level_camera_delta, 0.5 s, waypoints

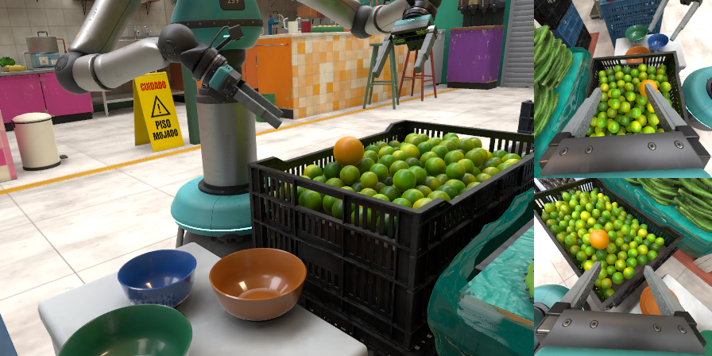R 10 137 793, 77 63 -3, -6 2 -100, 80. L 269 64 883, -45 64 -63, -75 12 65, 80. Camera 783, -1 31 95, 100 5 0

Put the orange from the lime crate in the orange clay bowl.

R616550577498492495500
